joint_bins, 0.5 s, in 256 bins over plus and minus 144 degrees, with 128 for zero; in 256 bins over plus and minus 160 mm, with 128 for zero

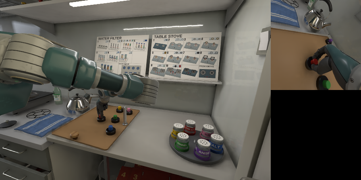R joints 62 44 -86 104 53 -45 23, 522 -39 907, 0 1 -100, 71 70 0, 18, tips 15 29 124, 24 61 126, 6 62 125, -10 40 65, -21 39 59. Torso joints 786. Base. Camera -174 -502 1303, 92 29 -27, 31 -95 0

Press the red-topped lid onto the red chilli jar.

129 142 129 140 128 126 134 3 129 133 127 127 125 126 127 124 127 128 128 125 128 128 125 128 128 128 128
